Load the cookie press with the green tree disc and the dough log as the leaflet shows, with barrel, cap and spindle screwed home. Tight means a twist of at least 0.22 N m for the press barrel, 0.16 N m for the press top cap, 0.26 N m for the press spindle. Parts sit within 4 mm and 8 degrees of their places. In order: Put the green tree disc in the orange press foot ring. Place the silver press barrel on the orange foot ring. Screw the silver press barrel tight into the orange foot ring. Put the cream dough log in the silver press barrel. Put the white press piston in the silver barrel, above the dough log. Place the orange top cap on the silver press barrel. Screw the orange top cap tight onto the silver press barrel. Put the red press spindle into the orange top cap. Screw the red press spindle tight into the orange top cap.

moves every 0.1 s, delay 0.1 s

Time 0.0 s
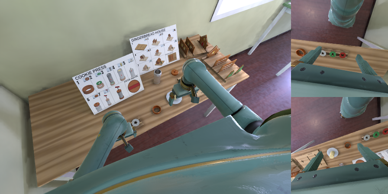C558 R539651337500600499408499462110e581603279 L467671294500600500408500462110e442612226

hold
L500499501
L499496506501501500500
L497490514503503499500e488498510
L495483522505506498500e478496517
L492476528506508498500e472493522
L490470531507509498500e467489528
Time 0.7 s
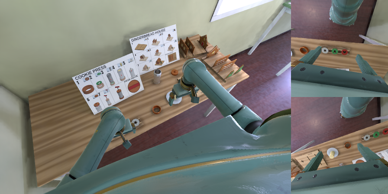C558 R539651337500600499408499462110e581603279 L466667299501600505406503466110e437611230

L488466532507511498500e461483532
L485462530505513498500e457477534
L482459525504513499500e454470535
L477458520502513501500e452463534
L473458513500512502500e453457531
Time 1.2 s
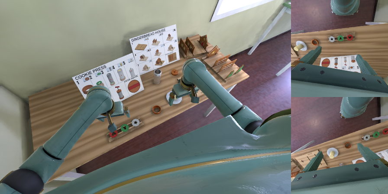C558 R539651337500600499408499462110e581603279 L459648315506599515401508488110e416600246

R500499499 L470459507497510502500e455452526
L468461501496508502500e459450520
L468462496495506503500e463450514
L468465492494504503500e468452509
L470468490493502502500e473455505
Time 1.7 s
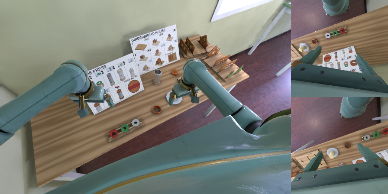C558 R539651336500600499408499462110e581603279 L443627318503599511400503505110e393576258

L474473489493501502500e478460502
L480478490494500501500e484469500
L486483492496499501500e489478498
L491489495e493486498
L496495497498500500500
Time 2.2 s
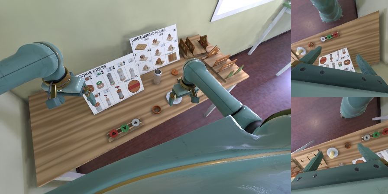C558 R539651336500600499408499462110e581603279 L431614313500600501400500506110e382557258

hold
hold
hold
R498497502501499500500
R493489507502496501500e504494511
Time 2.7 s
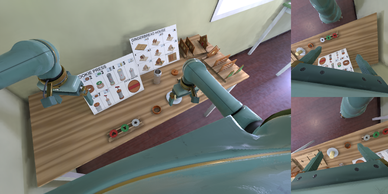C558 R539651337500600499408499462110e581603279 L430613312500600500400500506110e381555258

R486477515504492503500e510486523
R480465520506488504500e515478534
R480457519506484503500e519468540
R484453514505483502500e523457543
R493454506503484500500e526449539
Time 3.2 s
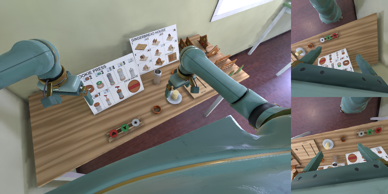C558 R531637344495600507416500446110e587594293 L430612312500600500400500506110e381555258

R505459497500486498500e528445531
R516465490497490497500e528445521
R522471486495495497500e526449512
R522478485494498497500e523457504
R519485487494500498500e516468500
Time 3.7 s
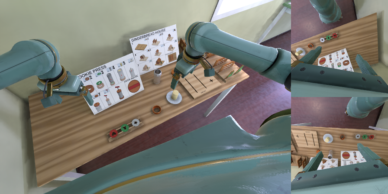C558 R536616342498600505429502429110e603562308 L430612312500600500400500506110e381555258

R512491492e510481498
R505496496
R501499498499500499500
hold
hold
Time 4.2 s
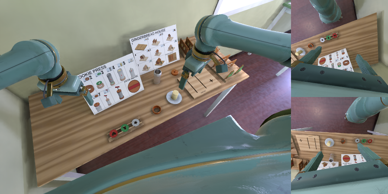C558 R541613339500600500429500429110e605557307 L430613312500600500400500506110e381555258

hold
R500501500 L500501499
R500505500e501503500 L500505499e499501501
R500509499e501506501 L500509500e499503502
R500512499e501510501 L500512500e499507502
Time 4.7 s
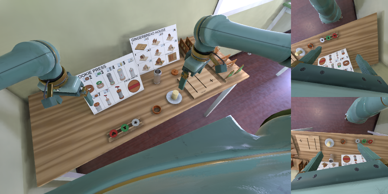C558 R541613339500600500429500429110e605556307 L430613312500600500400500506110e381554259

R500515500e501514500 L500515500e499511501
R500519500e501517500 L500519500e499515501
R500523499e501519500 L500522500e500518501
R500525499e500520500 L500525499e500519501
R500523500e500520500 L500523500e500518500
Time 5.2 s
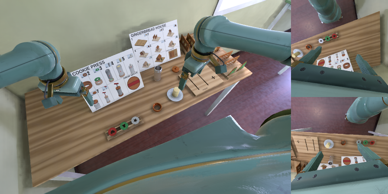C558 R540614339500600500429500430110e606555308 L430614312500600500400500506110e381551259

R500519500e501518500 L500519500e499517500
R500519500e501518500 L500519499e499518500
R500519499e501519500 L500519499e499517500
R500519499e501519500 L500519500e499517501
R500520500e501520500 L500520500e499519501
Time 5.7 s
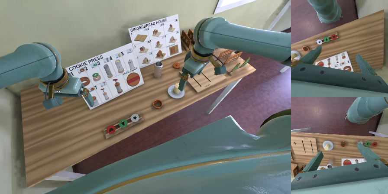C558 R541614338500600500429500429110e606555308 L430614312500600500400500506110e381550259

R500521500e501521500 L500521500e499520501
R500522500e501521500 L500522499e499520501
R500522500e501521500 L500522499e499521501
R500522499e500522500 L500522499e499521501
R500523499e500522500 L500523500e500521501
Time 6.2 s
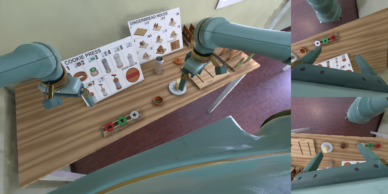C558 R541614338500600500429500430110e606553308 L430614311500600500400500506110e380549259

R500521500e500520500 L500521500e500520501
R500518500e501518500 L500518500e499517501
R500517500e501518500 L500517500e499517501
R500518499e501518500 L500518499e499517501
R500519499e501518500 L500519499e499517501
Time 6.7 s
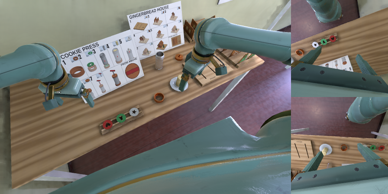C558 R541614338500600500429500430110e606554307 L430614311500600500400500506110e380548259

R500519500e501518501 L500519500e499518501
R500520500e501519501 L500520500e499519502
R500521500e501521501 L501521499e499520502
R500521499e501521500 L501521499e499520502
R500520499e501520500 L500520500e499519501
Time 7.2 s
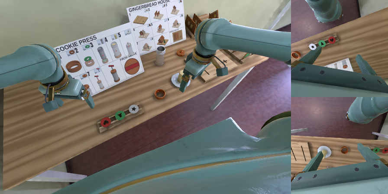C558 R541614337500600500429500430110e607553307 L431614310500600500400500506110e380547259

R500519500e500518501 L499518500e499518501
R500518500e500517501 L500518500e499517502
R500518500e501517501 L500518500e499517502
R500518499e501518501 L500518499e498517502
R500519499e501519501 L500519499e498518502
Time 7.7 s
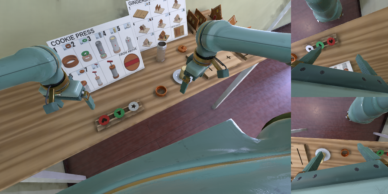C558 R542615335500600500429500430110e608554306 L431614308500600500400500506110e380548258

R500519500e501519501 L500520500e498518503
R500520500e501519501 L500520500e498518503
R500519500e501519501 L500519500e498517503
R500516499e501517501 L500516499e498516503
R500512499e501515501 L500512499e497513503
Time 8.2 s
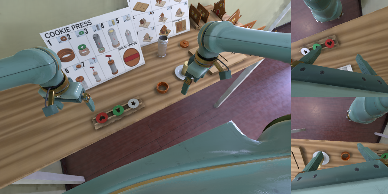C558 R543614333500600500429500429110e609553304 L432614306500600500400500506110e380546258

R500509499e501510501 L501508499e498508502
Re501505500 L500504500e499503502
R500501500 L500501500e500499501
hold
hold
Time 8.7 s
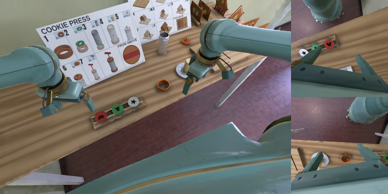C558 R543612332500600500429500430110e609552304 L433612306500600500400500506110e380544258

hold
L508505503500507500494
L517511508500516500484
L527516512500525500500
L533519515501531500489
L535520516501533500500
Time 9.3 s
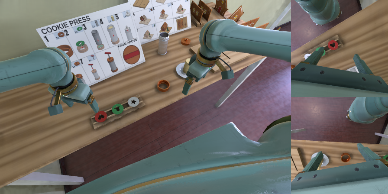C558 R543612332500600500429500430110e609552304 L441618310500600499406500534083e388550265

L535521516501533500490
L535521515501533500500
L534520515501532500495
L527515513501526500500
L519511509501518500500
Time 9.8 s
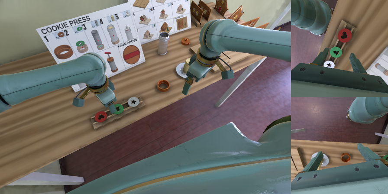C558 R543612332500600500429500430110e609552304 L458628318500600500438500578068e403559273

L510506504501510500500
hold
hold
hold
hold
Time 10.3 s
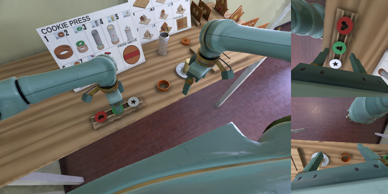C558 R543612332500600500429500430110e609552304 L463631320499600500452499588068e408561275

L500512500
L500524500
L501527500
L500522500
L500513500
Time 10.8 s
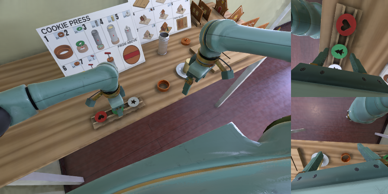C558 R543612332500600500429500430110e609552304 L463640320499600500452500588068e410566274

hold
hold
L500499499500500500480
hold
hold
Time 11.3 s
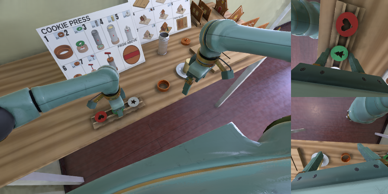C558 R543612332500600500429500430110e609552304 L463642320499600500452500588052e411568273

L500500500
hold
L500500500500500499495
hold
L500500499500500500500
hold
L499498499
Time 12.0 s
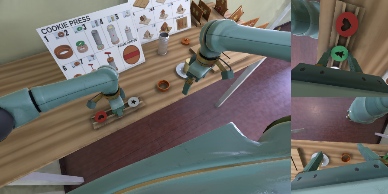C558 R543612332500600500429500430110e609552304 L463642320500600500452500588052e411568273

L496489498500497500500
L490481496500492500500
L478483490500483500500
L467490484499474501500
L461492481499469501500
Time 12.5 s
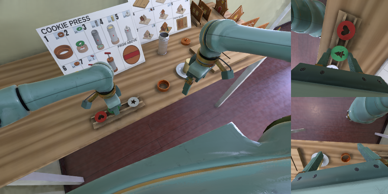C558 R543612332500600500429500430110e609552304 L458636318500600501441499581052e404564272

L460493480499468500500
L460493480498468500500
L460493480498468500500
L460493481499469501500
L460493481499469501500
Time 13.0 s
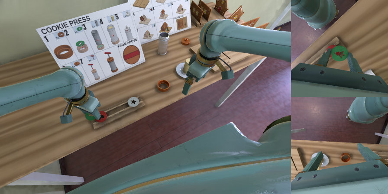C558 R543612332500600500429500430110e609552304 L435632307500600499404500528052e383558257

L461493481498469500500
L464494482498471500500
L470495486499476500500
L479496489500483500500
L489498494500491500500
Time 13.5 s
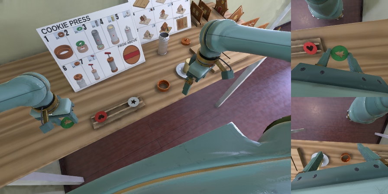C558 R543612332500600500429500430110e609552304 L418629298501600497402500481052e373553246

hold
hold
hold
B500500498
B501501493
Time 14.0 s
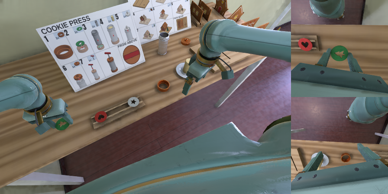C558 R543612332500600500429500430110e609552304 L415629297501600497404500473052e372553243

B502503486
B504505478
B505506470
B506508462
B507509456
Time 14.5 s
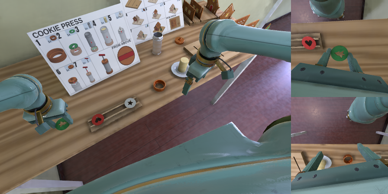C558 R543612332500600500429500430110e610552302 L415629297501600497404500473052e372553245

B509510449
B510511443
B510512437
B511513433
B512515428
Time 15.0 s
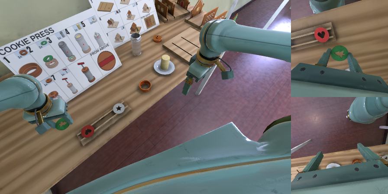C558 R543612332500600500429500430110e609552304 L415629297501600497404500473052e372553243

B513515425
B514515422
B514516419
B514516417
B514516417
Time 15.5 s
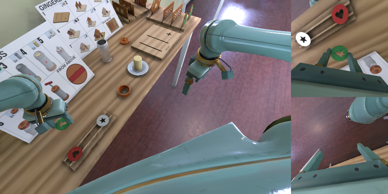C558 R543612332500600500429500430110e611552301 L415629297501600497404500473052e371553248

B514516417
B514516417
B514516418
B514516421
B513515423
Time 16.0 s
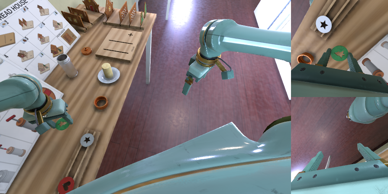C558 R543612332500600500429500430110e609552304 L415629297501600497404500473052e372553243

B512514427
B512514431
B511513436
B510511442
B509510447
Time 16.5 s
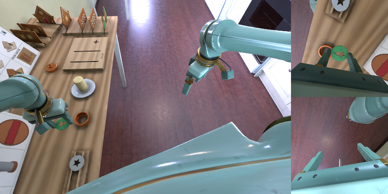C558 R543612332500600500429500430110e611552302 L415629297501600497404500473052e372553246

B507509454
B506508460
B505507467
B504505475
B503504483
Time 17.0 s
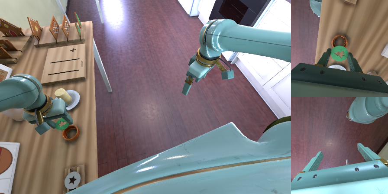C558 R543612332500600500429500430110e609552304 L415629297501600497404500473052e372553243

B502502490
hold
hold
hold
L497507498
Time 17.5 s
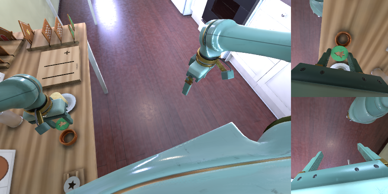C558 R543612332500600500429500430110e609552304 L415629297501600497404500473052e372553243

L495514496
L496516497
L498514499
L500508500500500500500
hold
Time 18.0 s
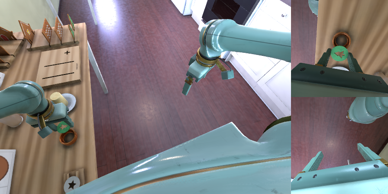C558 R543612332500600500429500430110e609552304 L413636296501600497404500473052e372556242

hold
hold
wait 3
L502504490
L505509482
L505511482
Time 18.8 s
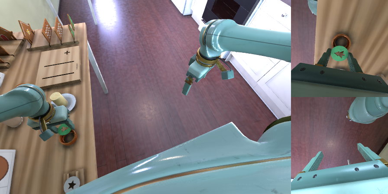C558 R543612332500600500429500430110e609552304 L414637293501600497404500473052e372557241

L504510486
L502507492
hold
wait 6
L499500500
hold
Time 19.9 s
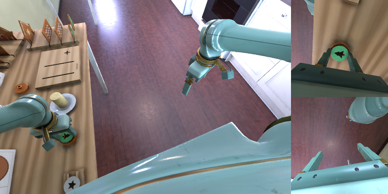C558 R543612332500600500429500430110e609552304 L415641288501600497404500473052e371559238

L500499500500500500514
L500499500500500500510
hold
hold
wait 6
L497487500500498500500
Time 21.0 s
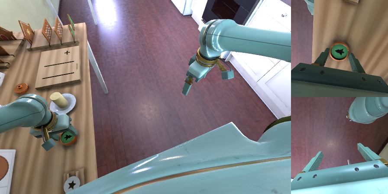C558 R543612332500600500429500430110e609552304 L415641289501600497404500473062e371559238

L492474502500494500500
L477473507500484501500
L463479511500474501500
L456481512501469500500
L455481512501469500505
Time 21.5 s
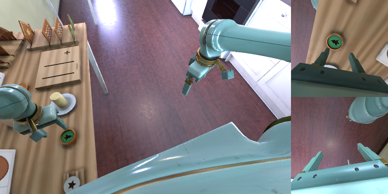C558 R543612332500600500429500430110e609552304 L406631291501600497413499452062e368552235

L455481513500469501500
L455482513500469501500
L455482513501469501500
L455481512501469501500
L455481512500469501500
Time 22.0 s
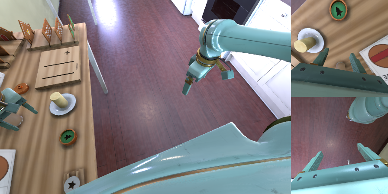C558 R543612332500600500429500430110e609552304 L378620299501600499460500408067e365545230

L455481513500469501505
L456482513500469502500
L458482512500471502500
L466485509500476501500
L475490506500483501500
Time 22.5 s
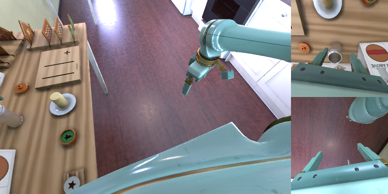C558 R543612332500600500429500430110e609552304 L357611305501600500511500401072e366542234

L487495504501491501500
hold
hold
hold
hold
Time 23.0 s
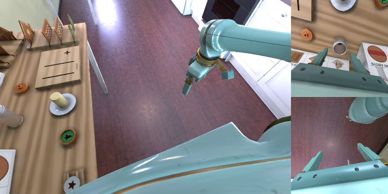C558 R543612332500600500429500430110e609552304 L350608306500600500527500404072e367541237

L499512499
L499525498500500501500
L499528499
L500523500
L500513500
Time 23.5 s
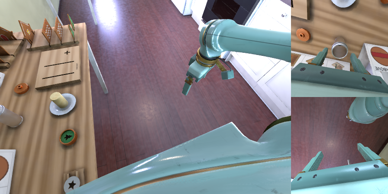C558 R543612332500600500429500430110e609552304 L350616306499600500527500404072e368545238

hold
L500499499
L501499499501500500472
hold
L500499500500500500500
